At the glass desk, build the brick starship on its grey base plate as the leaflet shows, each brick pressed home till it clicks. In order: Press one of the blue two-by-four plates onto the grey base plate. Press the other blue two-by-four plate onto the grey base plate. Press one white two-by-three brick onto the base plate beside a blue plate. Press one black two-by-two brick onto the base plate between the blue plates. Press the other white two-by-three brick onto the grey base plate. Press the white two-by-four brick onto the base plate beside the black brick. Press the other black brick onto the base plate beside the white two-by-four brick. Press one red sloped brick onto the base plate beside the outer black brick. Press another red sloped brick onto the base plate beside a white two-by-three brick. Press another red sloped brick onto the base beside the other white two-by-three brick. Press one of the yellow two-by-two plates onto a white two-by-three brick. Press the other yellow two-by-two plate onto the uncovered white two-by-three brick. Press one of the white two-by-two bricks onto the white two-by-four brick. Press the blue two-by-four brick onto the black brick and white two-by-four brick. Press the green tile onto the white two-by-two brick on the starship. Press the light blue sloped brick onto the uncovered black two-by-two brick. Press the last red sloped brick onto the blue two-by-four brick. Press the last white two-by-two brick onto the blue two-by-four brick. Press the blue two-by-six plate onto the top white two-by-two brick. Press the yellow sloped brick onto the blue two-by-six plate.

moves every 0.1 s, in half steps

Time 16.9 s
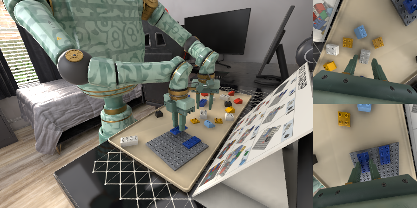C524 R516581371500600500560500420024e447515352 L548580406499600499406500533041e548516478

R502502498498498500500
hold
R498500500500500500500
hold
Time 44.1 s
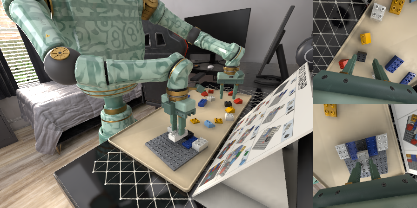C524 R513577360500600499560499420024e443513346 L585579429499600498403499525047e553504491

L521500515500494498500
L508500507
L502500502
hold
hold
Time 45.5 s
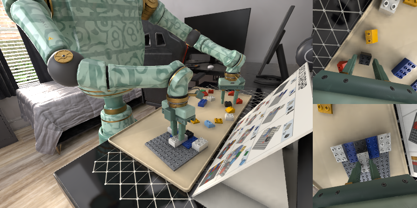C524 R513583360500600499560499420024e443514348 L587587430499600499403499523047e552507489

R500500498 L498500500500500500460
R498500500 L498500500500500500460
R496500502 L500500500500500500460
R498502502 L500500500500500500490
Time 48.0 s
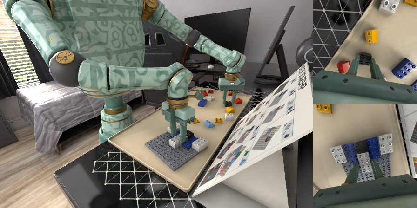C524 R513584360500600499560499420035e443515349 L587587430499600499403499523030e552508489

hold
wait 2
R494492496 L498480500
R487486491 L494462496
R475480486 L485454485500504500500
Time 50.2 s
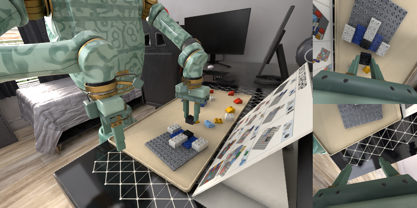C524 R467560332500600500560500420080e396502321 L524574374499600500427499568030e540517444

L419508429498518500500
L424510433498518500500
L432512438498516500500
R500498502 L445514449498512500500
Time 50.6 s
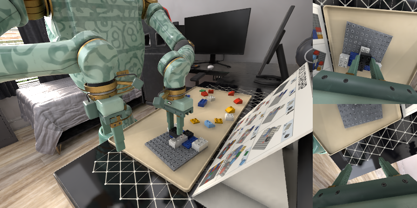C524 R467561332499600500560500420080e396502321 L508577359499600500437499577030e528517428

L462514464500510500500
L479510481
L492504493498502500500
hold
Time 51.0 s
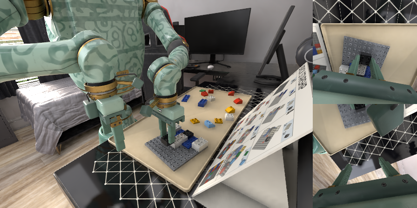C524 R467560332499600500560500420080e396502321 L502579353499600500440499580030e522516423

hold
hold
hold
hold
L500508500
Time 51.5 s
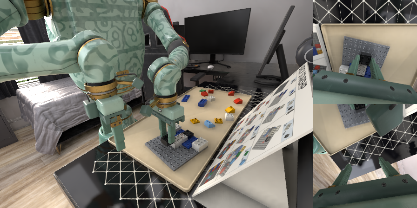C524 R467560332499600500560500420080e396502321 L502579353499600499441500580030e522516423

L498518500
L498522500
L500520502
L500518502
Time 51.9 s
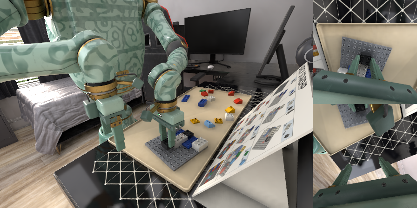C524 R467560332499600500560500420080e396502321 L502583353499600500440499580030e520517423

L500514502
L502506502
hold
L502502504
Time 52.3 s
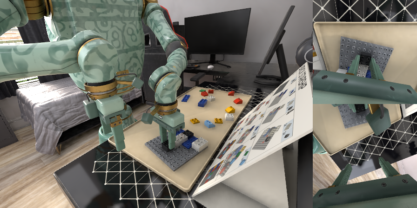C524 R467560332499600500560500420080e396502321 L502585354498600499440500580030e520518423

L500502504
L500502502
L500504500
L500512500
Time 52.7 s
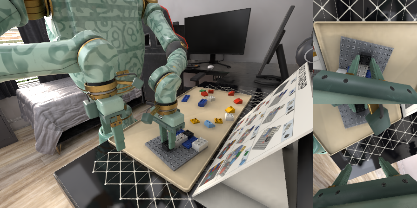C524 R467560332499600500560500420080e396502321 L502585354499600500440500580030e520518423

L500520502
L502528502
L502534502
hold
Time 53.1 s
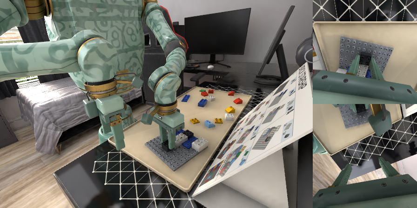C524 R467560333500600500560500420080e396502321 L502585354499600501441499580030e519517422

L502536502
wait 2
L500516502
L498500500
L498498500498500504500
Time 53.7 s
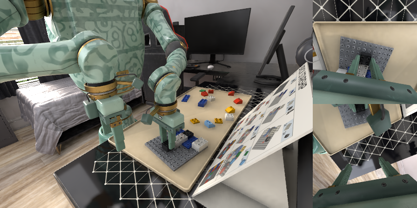C524 R467561332499600500560500420080e396502321 L502585354499600500441499580030e520518423

L498502500
L502502504
L502502506
L504502502
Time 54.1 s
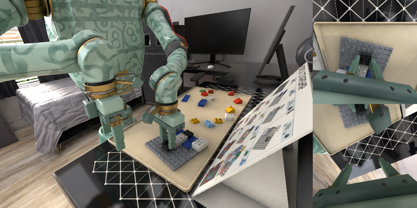C524 R467560332499600500560500420080e396502321 L502585354498600499440499580030e520518423

R500500500 L502502500
L500502500
L498502502
hold
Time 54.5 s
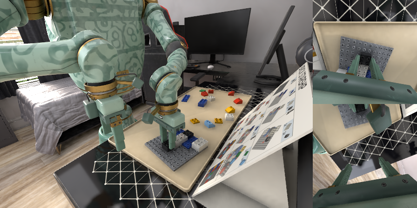C524 R467560332499600500560500420080e396502321 L502585354498600500440499580030e520518423

L498502500500500500500
L500502502
L500502504
hold
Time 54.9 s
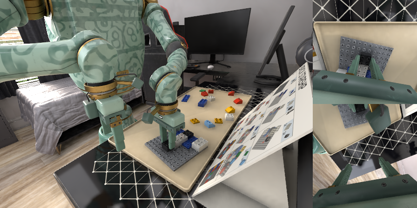C524 R467560332499600500560500420080e396502321 L502585354498600499440499580030e520518424

L502504502
L500510500
L500518500
L500522500
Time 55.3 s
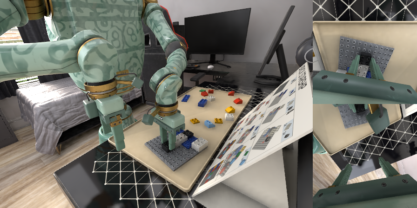C524 R467560332499600500560500420080e396502321 L502586354498600500441499580030e520518423

L500526500
hold
hold
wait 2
L500514502
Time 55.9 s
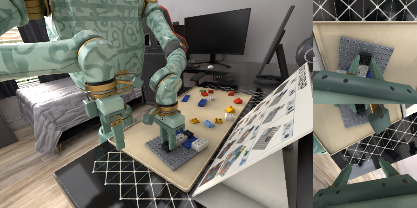C524 R467560333499600500560500420080e396502321 L502586354498600500441499580030e519518423

L500504500500498500511
L500500500
L500498500
hold
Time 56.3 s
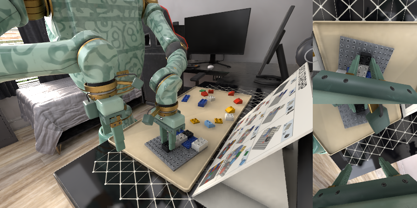C524 R467560332499600500560500420080e396502321 L502586354498600500440499580030e520518423

L500494502
L506480508500502500500
L515468515500504500500
L526468528500508500500
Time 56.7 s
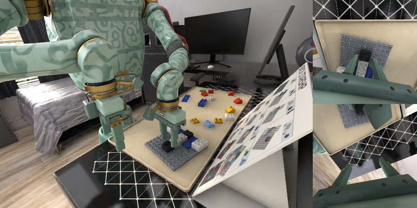C524 R467560332499600500560500420080e396502321 L504582355498600500441499581041e523518425

L539474544500512500506
L554482559500518500500
L565486570500520500500
L571490578502522500500
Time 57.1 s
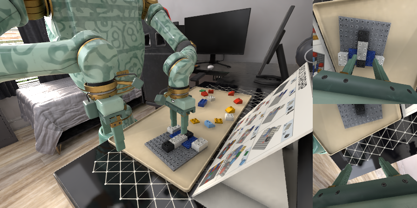C524 R467560332499600500560500420080e396502321 L515577367498600499451500587047e535518438

L573492582502522500500
L573496582500522500500
L573498582500524500500
L573498580502524500500
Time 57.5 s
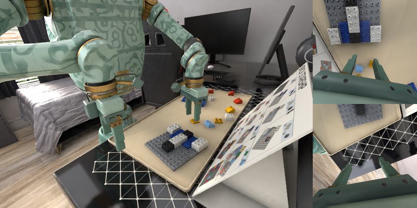C524 R467560332499600500560500420080e396502321 L531576385498600499467501595047e546516456

L573500580502522500500e527484580
L573502580500522500500e521482581
L573502582500522500500e519478579
L573502582502522500500
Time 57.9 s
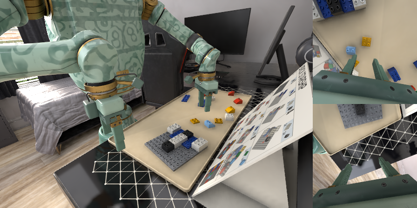C524 R467560332499600500560500420080e396502321 L548576402499600499484501599047e551512474

L573502580502524500500
L573504580500524500500
L573504582500522500500
L573504582500522500500
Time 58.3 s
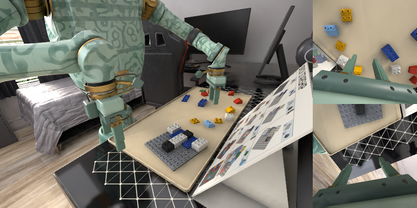C524 R467560332499600500560500420080e396502321 L564577419498600500501500600047e554505489

L573504582500522500500
L573504580500524498500
L573502580500524498500
L573502582500522500500
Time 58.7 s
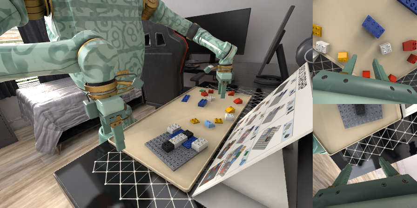C524 R467560332499600500560500420080e396502321 L580578437499600499519501598047e554498500

L573504582502522500500
L573504580502524498500
L571502578500524498500
L565502574500522500500
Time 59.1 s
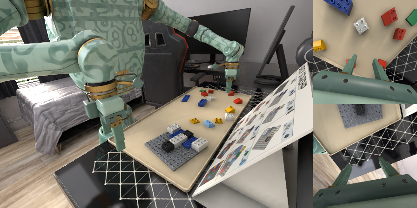C524 R467560332499600500560500420080e396502321 L596579454499600500535501594047e554494504

L558502564500518500500
L545502551500514498500
L532500536500510498500
L517500521502506498500
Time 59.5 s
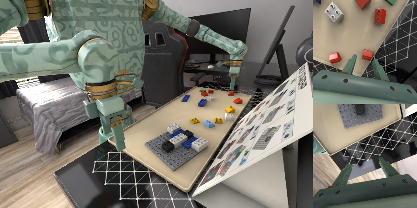C524 R467560332499600500560500420080e396502321 L607579465499600499545501589047e554494504

L506500508
L500500502500502500500
hold
hold
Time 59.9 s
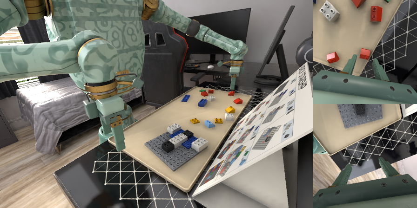C524 R467560332499600500560500420080e396502321 L608580466499600500547501588047e554494504

L500500500
hold
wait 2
L500512500
L500526500
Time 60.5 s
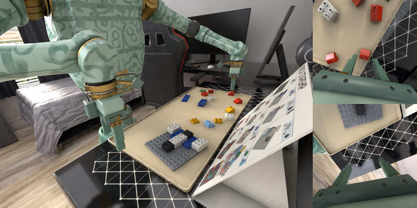C524 R467560332499600500560500420080e396502321 L608582466499600500547501588047e554495503

L500534500
L500532500
L500522500
L500510500500500500460
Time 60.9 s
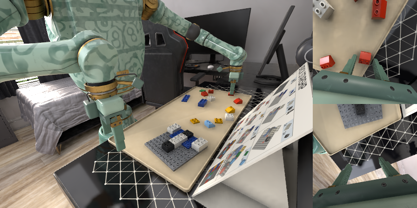C524 R467560332499600500560500420080e396502321 L608588466499600499547501588047e553499500

L500504500500500500460
L498500502500500498460
L498500502500500498490
L498500502500500500490
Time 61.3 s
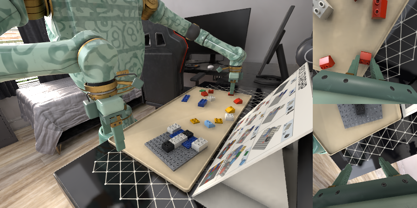C524 R467560332499600500560500420080e396502321 L608588466500600499547501588030e553499500

L498500500500500500490
hold
hold
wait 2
L498480500
